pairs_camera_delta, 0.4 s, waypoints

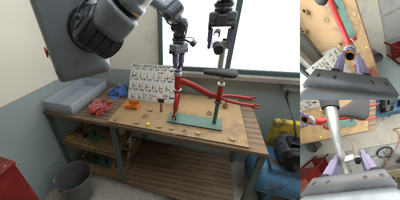R 282 -226 673, 6 86 50, 94 11 -31, 61. L 160 -195 927, 5 86 51, -81 33 -48, 31. Base. Camera 698, -6 -86 -50

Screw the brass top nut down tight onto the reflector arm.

R: position x=+0 y=-1 z=-1 rotation rx=+0.0 ry=-0.1 rz=+0.0 grip=-10 | L: position x=+1 y=+2 z=+1 rotation rx=+2.0 ry=+32.0 rz=+18.7 grip=+12 | base forward=+0 left=+0 turn_left=+0.0
